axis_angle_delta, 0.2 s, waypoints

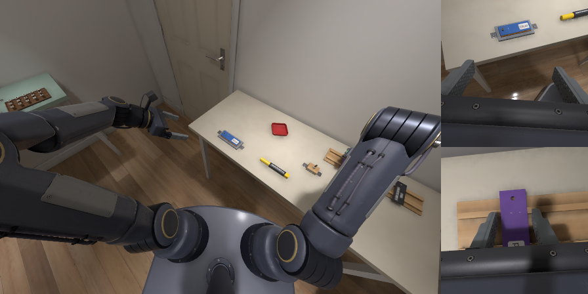R 501 -582 36, 48 -31 -82, -55 -83 0, 47. L 420 235 233, 43 -61 -67, -81 -58 1, 110. Base. Camera 43 10 683, 56 8 -83, 15 -99 0

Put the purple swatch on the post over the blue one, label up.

right position: 0.0 0.0 -0.6; rotation: 0.09 -0.24 0.97 0.1
left position: 0.0 0.0 0.0; rotation: -0.23 -0.97 0.05 0.1
base: 0.0 0.0 0.0
